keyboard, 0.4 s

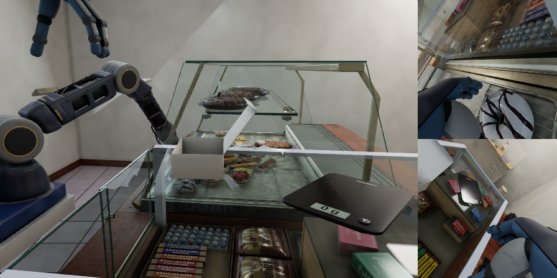R -198 -25 447, 0 100 0, 99 0 -12, 81, tips 13 -10 103, 18 89 104, 3 90 105, -11 90 102. L -95 441 1150, 0 100 0, -84 0 54, 81, tips 13 26 94, 18 -102 96, 3 -102 98, -11 -103 95. Camera 492, 0 23 97, 100 0 0

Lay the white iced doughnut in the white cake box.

L> f25 thumb 0 -3 1 index 0 2 1
